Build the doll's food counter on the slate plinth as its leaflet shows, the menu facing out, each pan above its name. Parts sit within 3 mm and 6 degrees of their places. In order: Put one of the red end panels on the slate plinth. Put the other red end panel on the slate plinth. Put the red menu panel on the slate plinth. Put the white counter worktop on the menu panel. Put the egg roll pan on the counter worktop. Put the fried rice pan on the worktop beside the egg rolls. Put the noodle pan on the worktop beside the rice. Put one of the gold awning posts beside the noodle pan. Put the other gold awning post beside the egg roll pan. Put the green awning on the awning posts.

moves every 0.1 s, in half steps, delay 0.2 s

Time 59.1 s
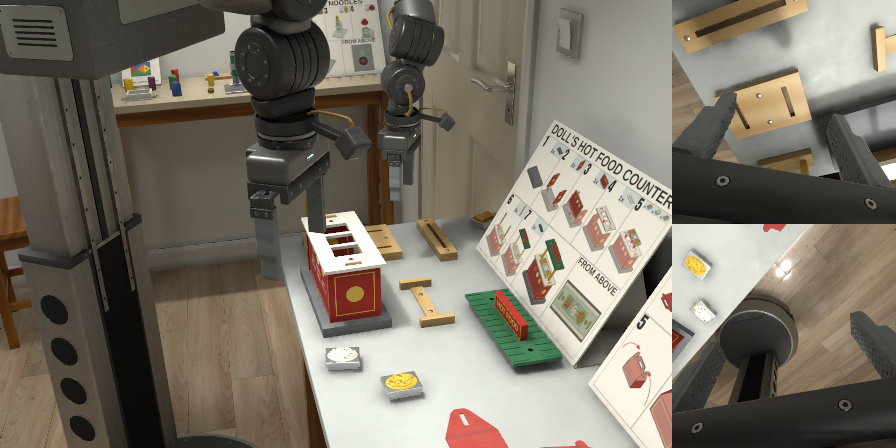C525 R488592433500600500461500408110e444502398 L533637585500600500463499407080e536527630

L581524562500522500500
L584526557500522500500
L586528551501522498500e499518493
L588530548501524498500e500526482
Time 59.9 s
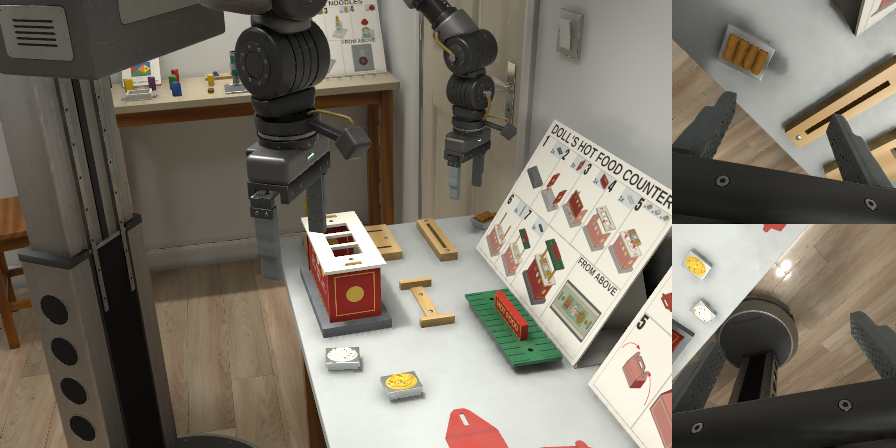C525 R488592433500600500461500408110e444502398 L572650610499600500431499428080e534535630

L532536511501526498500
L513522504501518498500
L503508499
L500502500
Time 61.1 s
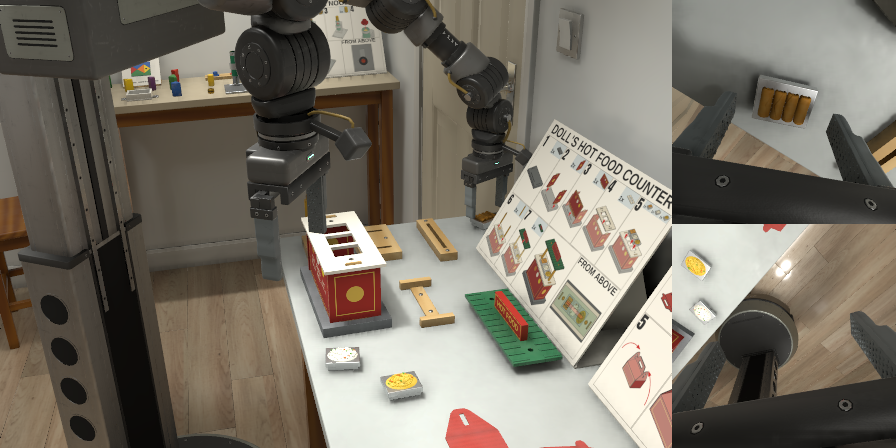C525 R488592433500600500461500408110e444502398 L580664614500600500418500442080e532550616

L500514500
L500504500e493512492
hold
L500500500500500500460
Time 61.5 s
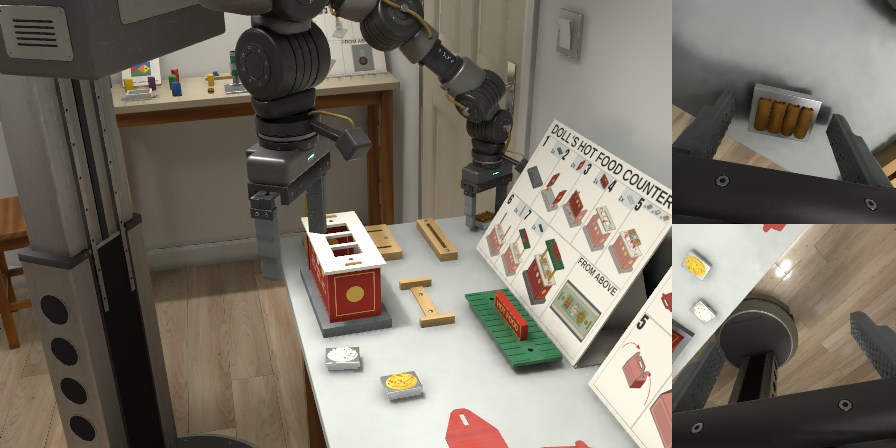C525 R488592433500600500461500408110e444502398 L580668614500600500418500442080e529557610

L500500500500500500460
L500500500500500500460
L500500500500500500460
L500500500500500500460
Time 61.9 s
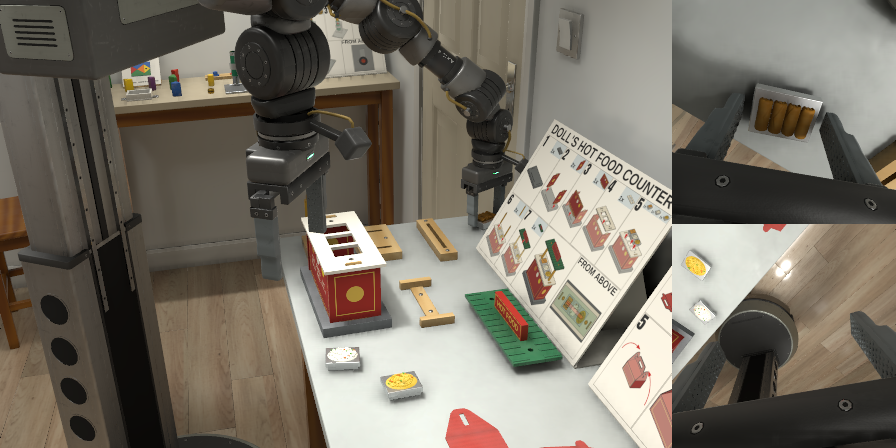C525 R488592433500600500461500408110e444502398 L580668614500600500418500442060e528558609

L500500500500500500490
L499500502500500500490
L499500502500500500490
hold
hold
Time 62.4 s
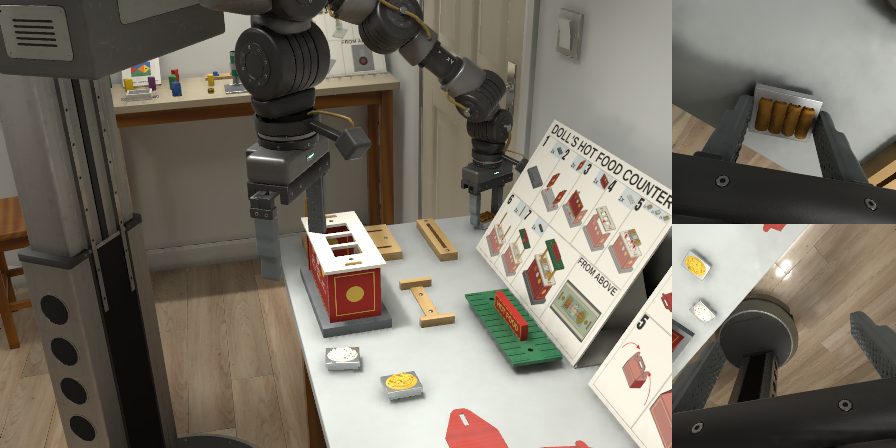C525 R488592433500600500461500408110e444502398 L580668614500600500418500442053e528558609

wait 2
L500484500
L500466500
L500452500
L495448497500502500500
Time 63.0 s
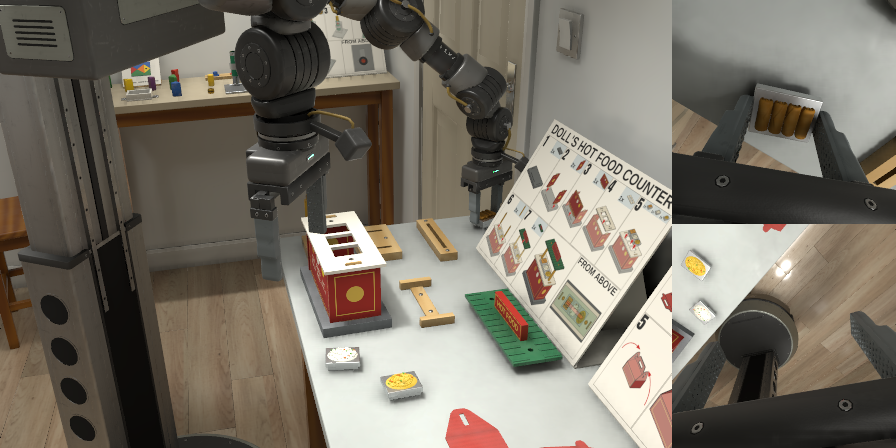C525 R488592433500600500461500408110e444502398 L580665614501600500418500442053e531553614

L481446493500506500500
L461448488499510502500
L436448480499512502500
L418450471499512502500
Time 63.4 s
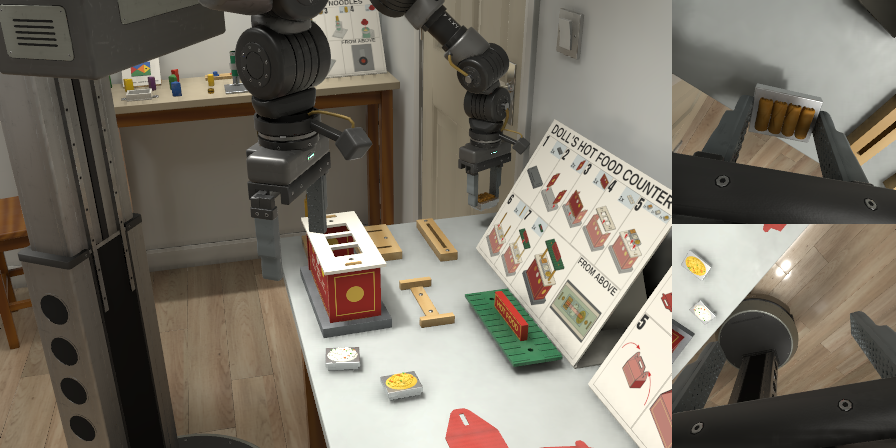C525 R488592433500600500461500408110e444502398 L576654613501600500416501446053e534539627

L410456465499510502500
L408462461499510502500
L407466457499510502500
L407468453499508502500
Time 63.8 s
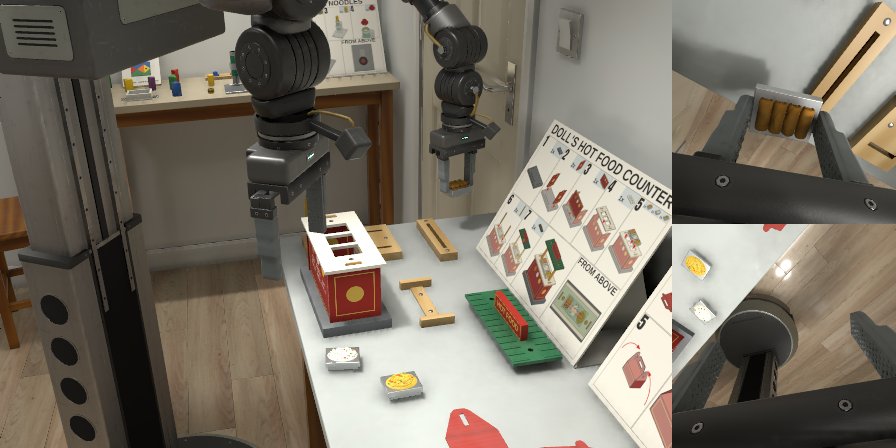C525 R488592434500600500461500408110e444502398 L560645607501600500412501452053e533531638

L410472447501508503500
L414474444502508501500
L415476441500508500500
L417476437499508502500e518500458
